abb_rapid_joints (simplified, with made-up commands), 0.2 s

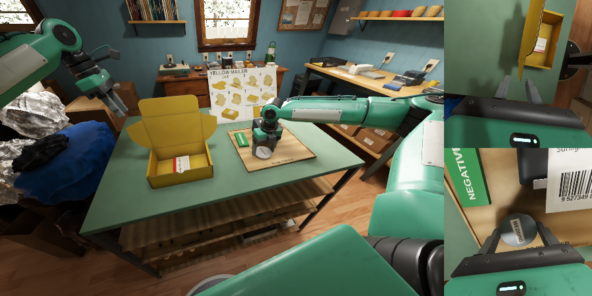R joints 111 64 -119 108 95 -78 47, 542 -380 25, 0 -1 -100, -10 -99 1, 81. L joints 100 27 -76 69 107 -101 -48, 686 134 248, -7 -29 -96, -99 9 4, 35. Torso joints 530. Base. Head -20 41. Camera 135 -30 489, 70 -26 -66, -34 -94 0
T_ROB_R: MoveAbsJ [111.4,64.0,-119.0,108.2,95.4,-78.2,47.1], v10, fine, tool0;
T_ROB_R: g_MoveTo 80.8;
T_ROB_L: MoveAbsJ [100.2,27.3,-76.1,68.9,107.0,-101.2,-47.9], v10, fine, tool0;
T_ROB_L: g_MoveTo 34.9;
Set_torso [530.0];
Set_base [0.0,0.0,0.0];
Set_head [-20.0,41.2];

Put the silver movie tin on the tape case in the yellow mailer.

T_ROB_R: MoveAbsJ [112.3,64.2,-118.5,108.4,96.1,-79.4,47.0], v40, fine, tool0;
T_ROB_R: g_MoveTo 78.4;
T_ROB_L: MoveAbsJ [100.2,27.3,-76.1,69.0,107.0,-101.2,-47.9], v10, fine, tool0;
Set_base [0.0,-0.1,0.0];
